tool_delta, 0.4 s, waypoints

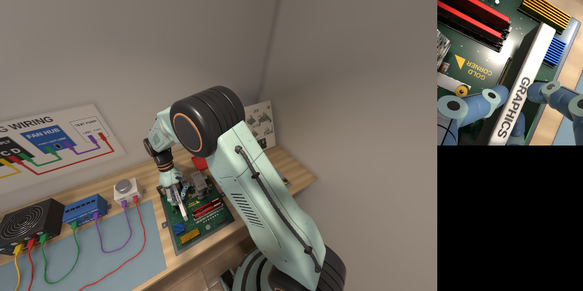R -169 599 286, 22 89 -39, -89 3 -45, 23, tips 0 -10 148, 18 16 148, -18 17 149. Base. Camera 696, 0 70 71, 100 0 0

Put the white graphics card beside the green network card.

R499500502500500500485t500522488i500483497m496485499 B499500500
